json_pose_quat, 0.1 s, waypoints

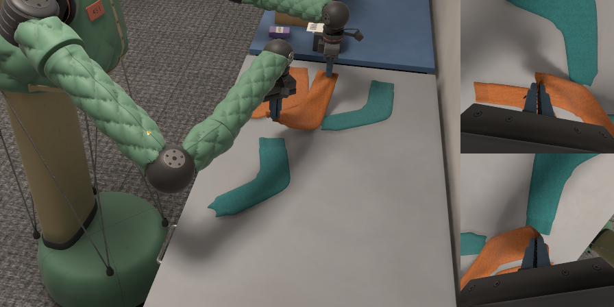R 677 29 894, 0 0 -100, -76 -65 0, 3. L 797 326 892, 0 0 -100, 11 -99 0, 4. Base. Camera 961 -1402 1919, -22 74 -63, 96 28 -1
{"right": {"position": [0.677, 0.029, 0.894], "rotation": [0.000, -0.909, 0.417, 0.000], "gripper": 0.003}, "left": {"position": [0.797, 0.326, 0.892], "rotation": [0.002, -0.999, -0.053, 0.000], "gripper": 0.004}, "base": [0.000, 0.000, 0.000]}

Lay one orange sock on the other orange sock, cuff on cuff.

{"right": {"position": [0.649, 0.069, 0.894], "rotation": [-0.001, -0.916, 0.401, 0.000], "gripper": 0.001}, "left": {"position": [0.764, 0.377, 0.892], "rotation": [0.001, -0.999, -0.036, 0.002], "gripper": 0.006}, "base": [0.000, 0.000, 0.001]}
